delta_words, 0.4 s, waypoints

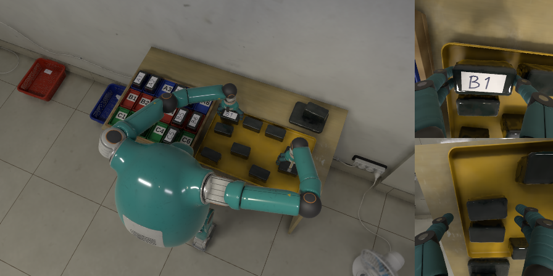R 296 1655 617, 1 100 -1, -91 1 41, 111, tips 0 -65 145, 12 64 146, -12 64 146. L 13 1703 929, 1 100 -1, 94 -1 -35, 97, tips 0 58 146, 12 -56 147, -12 -56 147. Base. Camera 1753, -6 90 42, 100 6 0

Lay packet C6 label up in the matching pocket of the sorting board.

R up 1t500500500m500500500 L left 38 up 63 away 8 ccw 6 close 15t500486501i500512501m500512500 B500500500
